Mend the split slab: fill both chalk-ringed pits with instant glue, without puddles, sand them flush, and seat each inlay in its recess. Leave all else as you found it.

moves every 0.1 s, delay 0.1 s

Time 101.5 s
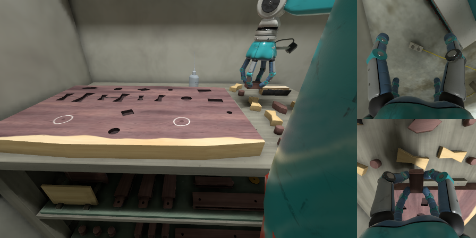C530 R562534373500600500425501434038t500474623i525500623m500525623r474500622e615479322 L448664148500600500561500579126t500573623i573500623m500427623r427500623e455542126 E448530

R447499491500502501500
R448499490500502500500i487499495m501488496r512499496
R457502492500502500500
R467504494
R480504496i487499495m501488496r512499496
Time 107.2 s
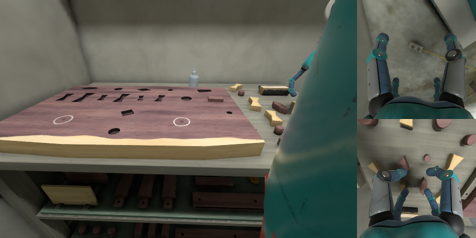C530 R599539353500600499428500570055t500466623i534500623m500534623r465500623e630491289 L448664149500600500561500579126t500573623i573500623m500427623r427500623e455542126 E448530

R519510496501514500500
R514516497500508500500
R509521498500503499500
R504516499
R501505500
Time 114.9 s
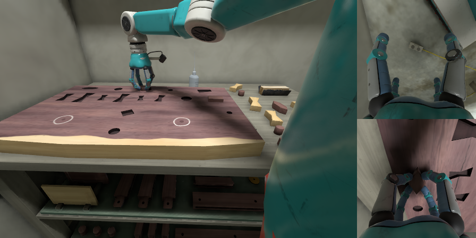C530 R463545395500600501422501438028t500481623i522500623m500522623r480500623e517489346 L448664148500600500561500579126t500573623i573500623m500427623r427500623e455542126 E448530

Ri491501497m503488495r507501498
Rm503488495r507501498
Rm503488495r507501498
Rm503488495r507501497
R501498500m503488495r507501497
Rm503488495r507501497
Rm503488495r507501497
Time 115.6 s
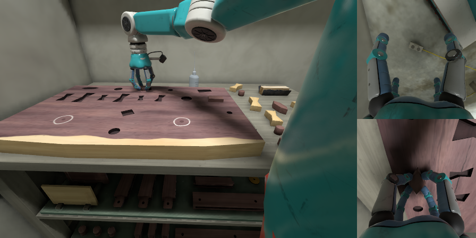C530 R463545395500600501422501438028t500481623i522500623m500522623r480500623e517489346 L448664148500600500561500579126t500573623i573500623m500427623r427500623e455542126 E448530

Rm503488495r507501497
Rm503488495r507501497
Rt500505498i494500498m502492497r504501499
Rt500501500i499500500m500498500r501500500
R500499500t500499500i501500500m500501500r499500500
Rt500498500i502500500m500502500r498500500
Rt500496500i503500500m500503500r496500500
R501497499t500493500i505500500m500505500r495500500
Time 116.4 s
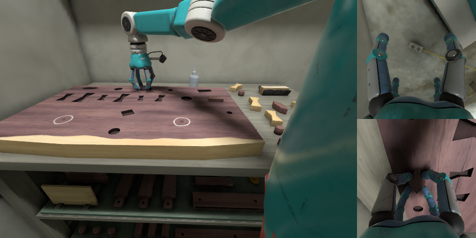C530 R463545395500600501422501438031t500479624i524500624m500524623r478500623e517489346 L449664148500600500561500579126t500573623i573500623m500427623r427500623e455542126 E448530

R502494499t500491500i508500500m500508500r492500500
R507484499i505500500m500505500
R515478498500502499500
R527483497500509500500
R537492496500515500500
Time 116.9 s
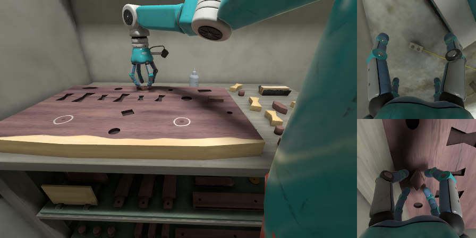C530 R467539395501600501421501439047t500470624i530500624m500531623r470500623e523488348 L449664148500600500561500579126t500573623i573500623m500427623r427500623e456542126 E448530

R545497495500518500500
R549499495500518501500
R551499495499518501500
R551499496499518500500
R551499497500517500500
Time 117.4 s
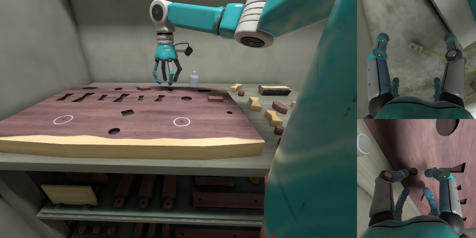C530 R491538392500600501406500467048t500469624i530500624m500531623r469500623e551493352 L448664148500600500561500579126t500573623i573500623m500427623r427500623e455542126 E448530

R551499499500517500500e548492494
R550499501499518500500
R550499503499518500500
R550499505500517500500
R550499507500517500500
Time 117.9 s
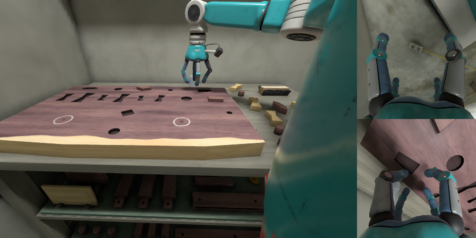C530 R519538393500600500400500501048t500469624i530500624m500531623r469500623e576489348 L448664148500600500561500579126t500573623i573500623m500427623r427500623e455542126 E448530

R549499509500517500500
R549499511500518500500
R549499512500518500500
R549499513500517500500
R549499514500517500500
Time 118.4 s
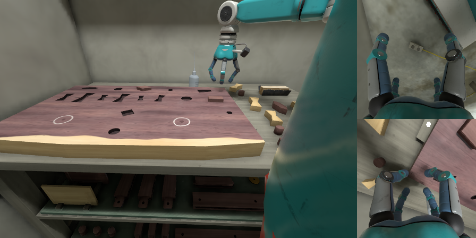C530 R546538398500600500406500534048t500469624i530500624m500531623r469500623e592481342 L448664148500600500561500579126t500573623i573500623m500427623r427500623e455542126 E448530

R545502513500517500500
R536510510500514500500
R526517507500510500500
R515522504
R507520502
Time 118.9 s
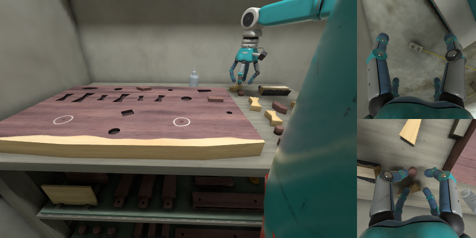C530 R568542404499600500419499559048t500469624i530500624m500531623r469500623e597480339 L448664148500600500561500579126t500573623i573500623m500427623r427500623e455542126 E448530

R502511500
hold
hold
R500499500
hold
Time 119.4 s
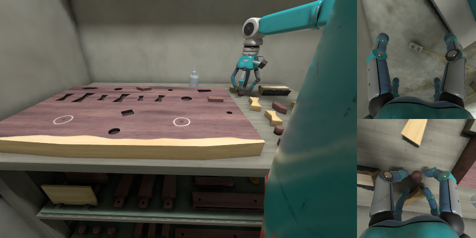C530 R570548405500600500419500559048t500469624i530500624m500531623r469500623e597483339 L448664148500600500561500579126t500573623i573500623m500427623r427500623e455542126 E448530

hold
R499505500t500503500i497500500m500498500r502500500
R499511500t500506500i494500500m500494500r506500500
R499512500t500506500
R500510500t500506500i494500500m500494500r506500500
R500505500t500506500i494500500m500494500r506500500
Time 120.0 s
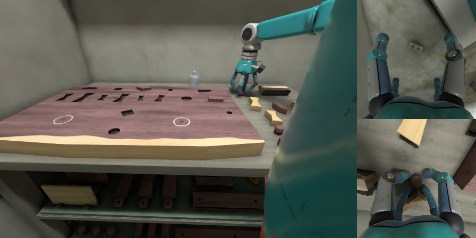C530 R569553405500600500419500559038t500475624i526500624m500526623r474500624e596486339 L448664148500600500561500579126t500573623i573500623m500427623r427500623e455542126 E448530

R500501500t500506500i494500500m500494500r506500500
Rt500506500i494500500m500494500r506500500
Rt500506499i493500499m500494499r506500499
Rt500506499i493500499m500494499r506500499
Rt500501499i496500499m500499499r501500499
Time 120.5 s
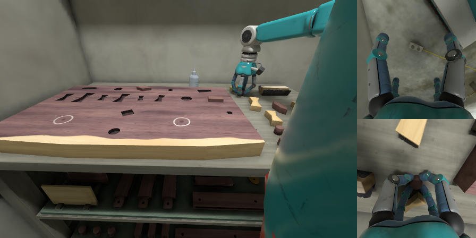C530 R569554405500600500419500559023t500483624i518500624m500519624r481500624e596487339 L448664148500600500561500579126t500573623i573500623m500427623r427500623e455542126 E448530

Rt500504498i494500497m500493497r506500497
Rt500508496i489500495m500488495r511500495
Rt500511495i486500493m500485493r515500493
hold
hold
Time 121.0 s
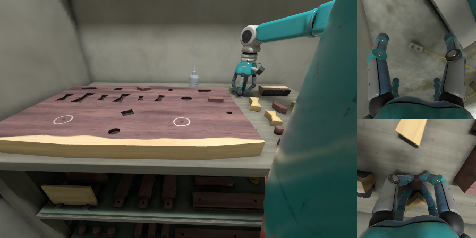C530 R569554405500600500419500559021t500484623i516500623m500518623r482500623e596487339 L448664148500600500561500579126t500573623i573500623m500427623r427500623e455542126 E448530

R500484500
R499468499
R493458494
R485458488500501500500
R473471479
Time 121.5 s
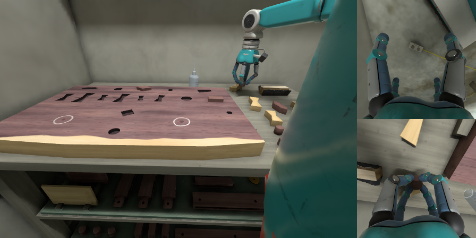C530 R567540403500600500419500559021t500484623i516500623m500518623r482500623e598480338 L448664148500600500561500579126t500573623i573500623m500427623r427500623e455542126 E448530

R464486471e504486499
R460495469e501492500
R459498468
R459500468
R459500468
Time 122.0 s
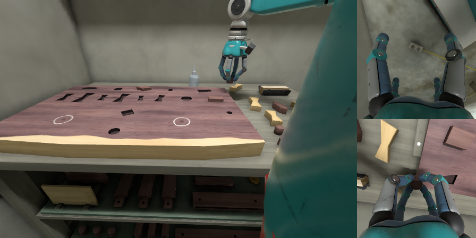C530 R547534387500600500420500560021t500484623i516500623m500518623r482500623e599473338 L448664148500600500561500579126t500573623i573500623m500427623r427500623e455542126 E448530

R459499468
R459499468
R459499468
R459499469
R459499469
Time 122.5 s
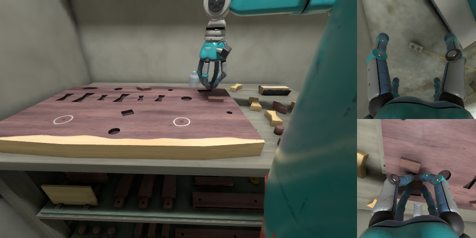C530 R524535370500600500420500560021t500484623i516500623m500518623r482500623e592479342 L448664148500600500561500579126t500573623i573500623m500427623r427500623e455542126 E448530

R459499468
R459499468500500501500
R459499468
R459499468e460516509
R459499468e458507509
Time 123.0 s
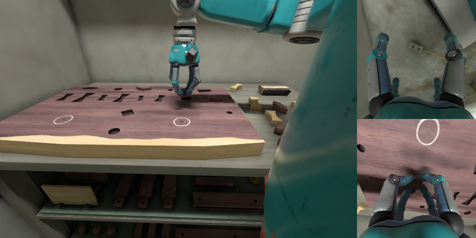C530 R501535352500600500420500560021t500484623i516500623m500518623r482500623e575491348 L448664148500600500561500579126t500573623i573500623m500427623r427500623e455542126 E448530

R459499468e457500509
R459499468e455502506
R459499468500500501500e453500503
R459499468e453499500
R459499468e452497497
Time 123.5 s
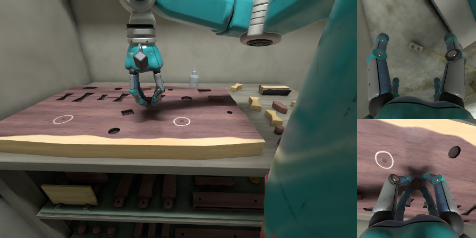C530 R478535334500600500420500559021t500484623i516500623m500518623r482500623e550492352 L448664148500600500561500579126t500573623i573500623m500427623r427500623e455542126 E448530

R461499469e454499494
R468502475
R476506481
R488504490i487501493m499486493r513501494
R496500497i487501493m499486493r513501494
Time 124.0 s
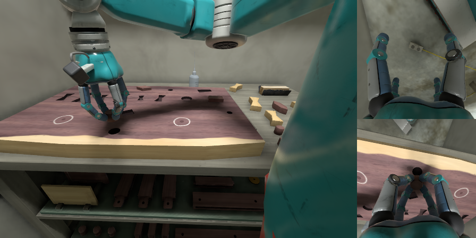C530 R461537320500600500420500559021t500484623i516500623m500518623r482500623e528494348 L449664148500600500561500579126t500573623i573500623m500427623r427500623e455542126 E448530

Ri487501493m499486493r513501494
Ri487501494m499486494r514501494
Ri487501494m499486494r514501494
Ri487501494m498486494r514501494
Ri487501494m498486494r514501494
Ri487501494m498486494r514501494
R501500499i487501494m498486494r514501494
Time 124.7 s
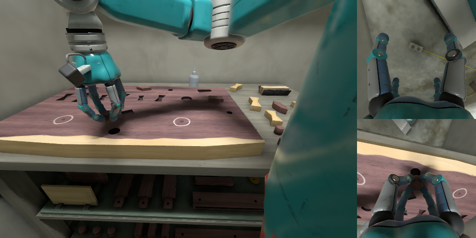C530 R460537320500600500420500559021t500484623i516500623m500518623r482500623e527494348 L448664148500600500561500579126t500573623i573500623m500427623r427500623e455542126 E448530

R503507497500500499500i487501494m498486493r513501494
R504514495500500498500i487501494m498486493r514501494
R503515496i487501494m498486493r514501494
R501512498i487501494m498486494r514501494
R500508502i487501494m498486494r514501494
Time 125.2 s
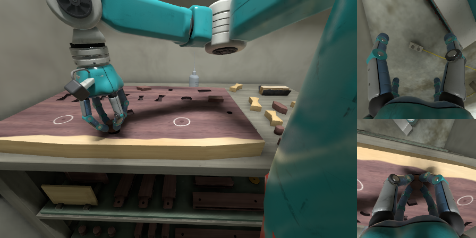C530 R461542319502600500420502560021t500484623i516500623m500518623r482500623e527497347 L449664148500600500561500579126t500573623i573500623m500427623r427500623e455542126 E448530

R500504504i487501493m498486493r514501493
R500505503i487501493m498486493r514501493
R500507501t500509496i487501494m498486493r514501494
R501503499i487501494m498486493r513501494
Ri487501494m498486494r513501494
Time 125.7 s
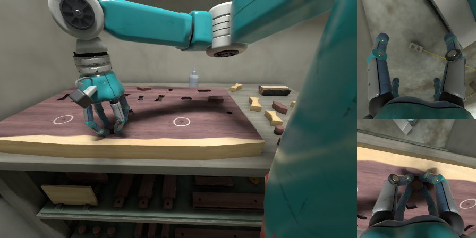C530 R461545320501600500420501559020t500484623i516500623m500518623r482500623e527498347 L448664149500600500561500579126t500573623i573500623m500427623r427500623e455542126 E448530

R501501500499500499500i487501495m498486494r513501494
Ri488501495m498486494r514501494
Ri488501494m498486493r514501493
Rt500507497i491501496m498489496r510501496
R501502499t500502499i497500499m499496499r504500499
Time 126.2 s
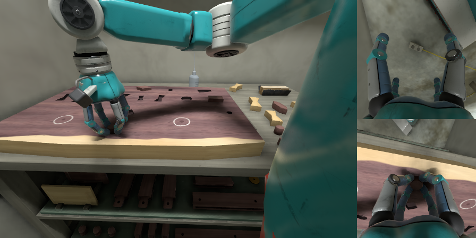C530 R461545320502600499420502559021t500484623i516500623m500518623r482500623e527498347 L448664149500600500561500579126t500573623i573500623m500427623r427500623e455542126 E448530

Rt500499500i501500500m500501500r499500500
Rt500498500i502500500m500502500r498500500
Rt500497500i503500500m500504500r496500500
R501502500t500496500i505500500m500505500r495500500
Rt500486500i514500501m500514501r487500500
Rt500481500i520500501m500520501r482500500
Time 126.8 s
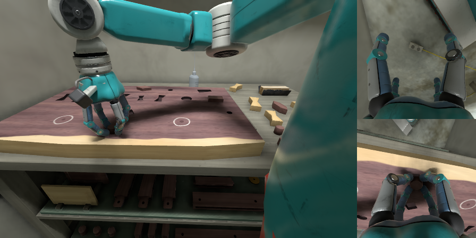C530 R461545319502600499420502559025t500481623i518500622m500520622r480500623e527498347 L448664149500600501561500579126t500573623i573500623m500427623r427500623e455542126 E448530

Rt500480499i521500500m500521500r481500499
Rt500489499i519500500m500519500r485500499
Rt500500501i514500500m500515500r498500500
Rt500505501r504500501
R500501500i506500501m500507501r506500501
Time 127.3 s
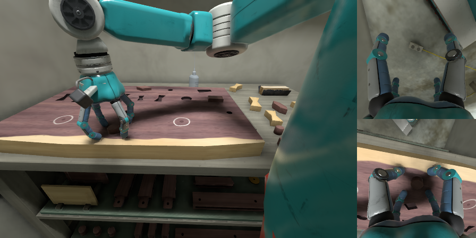C530 R461545319502600499420502559065t500461623i538500622m500539622r460500622e528498347 L448664149500600500561500579126t500573623i573500623m500427623r427500623e455542126 E448530

R500500500i503500502m500504502
R500498500i499500501m500498501r503500500
R500492499i496500501m500496501
R500486499i495500500m500495500
R500482500i495500500m500495500
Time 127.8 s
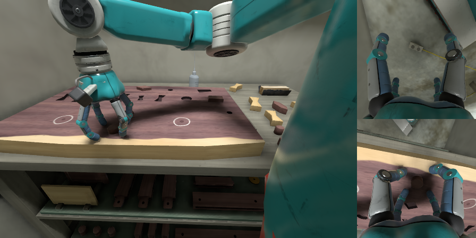C530 R461544319502600499420502559063t500466623i541500623m500542623r466500623e527498347 L448664148500600500561500579126t500573623i573500623m500427623r427500623e455542126 E448530

R500483500i495500500m500495500
R500490500m500495500
Rt500502500i498500500m500498500r502500500
Rt500506499i494500499m500494499r508500499
Rt500500499i499500500m500498500r501500500
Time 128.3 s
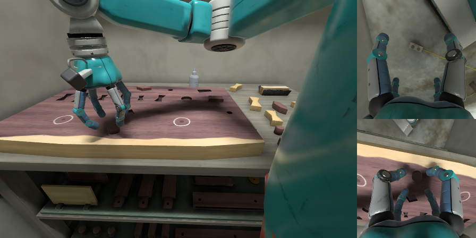C530 R461538319502600499420502559056t500466623i534500623m500536623r466500623e527495348 L448664148500600500561500579126t500573623i573500623m500427623r427500623e455542126 E448530

Rt500499500r499500500
Re499510496
R500498499e499522491
Re498527488
Re498527487
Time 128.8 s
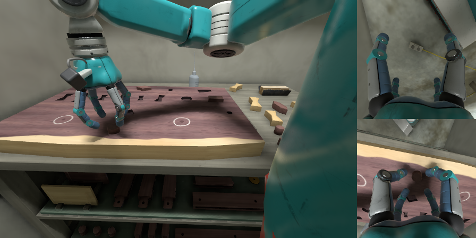C530 R461538319502600499420502559053t500467623i533500623m500534623r467500623e526500346 L448664148500600500561500579126t500573623i573500623m500427623r427500623e455542126 E448530

Re497524487
hold
hold
R502499501
R511499502501502500500e511498505
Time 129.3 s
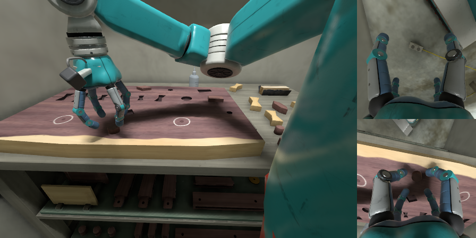C530 R461538319502600499420503559053t500467623i533500623m500534623r467500623e525508341 L448664148500600500561500579126t500573623i573500623m500427623r427500623e455542126 E448530

R523499504501504500500e523492512
R537499506500506500500e538486517
R548499508499508500500e549492513
R552498510500508500500e554498507
R553498510500508500500e557496504
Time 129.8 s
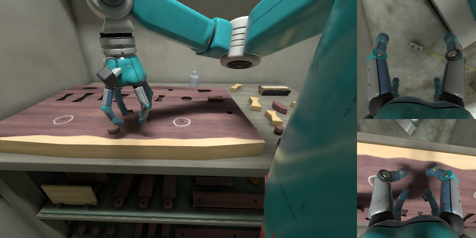C530 R476538322502600499425502566053t500467623i533500623m500534623r467500623e541505347 L448664148500600500561500579126t500573623i573500623m500427623r427500623e455542126 E448530

R553499510500509500500
R553499509500509500500
R553498509500508500500
R552498510500508500500
R548499510500508500500
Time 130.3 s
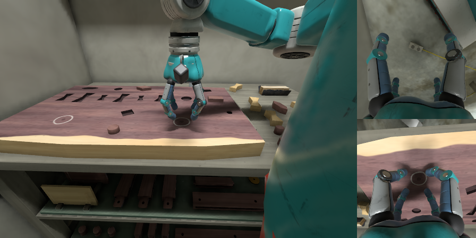C530 R506538328501600500437501578053t500467623i533500623m500534623r467500623e574497346 L448664148500600500561500579126t500573623i573500623m500427623r427500623e455542126 E448530

R544499508500508499500
R541499507500507499500e544467479
R538499506500506500500e539484474
R536500507500505500500e537506470
R540500507500507500500e538518462
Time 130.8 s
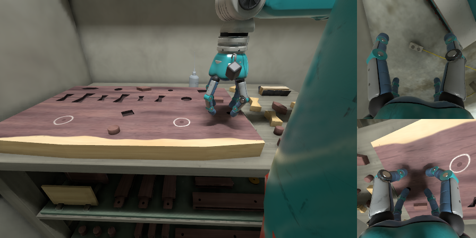C530 R529538333501600500449501586053t500467623i533500623m500534623r467500623e601481336 L448665149500600501561500579126t500573623i573500623m500427623r427500623e455542126 E448530

R548499508500509499500e542518453
R553498507500509499500
R554499506501510499500
R554499503501511499500
R554499500500511500500
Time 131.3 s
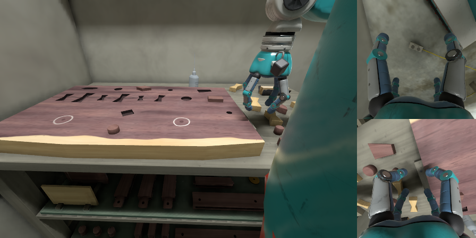C530 R555538337500600499463501593053t500467623i533500623m500534623r467500623e622489310 L448664148500600500561500579126t500573623i573500623m500427623r427500623e455542126 E448530

R553499497500511500500
R553499494500509499500e513501448
R551498490501508499500e507510446
R550499484501508499500e501514446
R547499477500507500500e496515446
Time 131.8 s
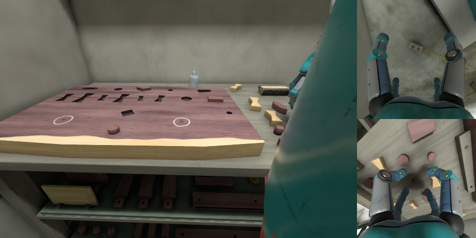C530 R585538334500600500481500598053t500467623i533500623m500534623r467500623e631491279 L448665148500600501561500579126t500573623i573500623m500427623r427500623e455542126 E448530

R544499471500507500500e494507444
R541499467500508499500e489508446
R539499465500508499500e485508449
R535504466500508500500e483506454
R532511470500507500500e482507461
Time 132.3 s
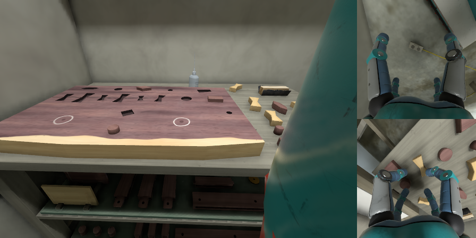C530 R609538318500600501495499600053t500467623i533500623m500534623r467500623e627497249 L448664149500600501561500579126t500573623i573500623m500427623r427500623e455542126 E448530

R523518479500505500500e482514475
R512523489e482524488
R504518496e487522497
R501508499
hold
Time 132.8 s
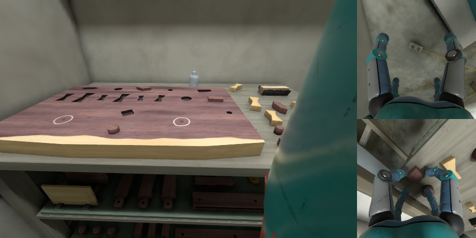C530 R620547308499600501503499600053t500467623i533500623m500534623r467500623e617505237 L448664149500600501561500579126t500573623i573500623m500427623r427500623e455542126 E448530

hold
hold
hold
R499500500t500501500i499500500
R499505500499501499500t500505500i495500500m500496500r504500500
R499511500499502499500
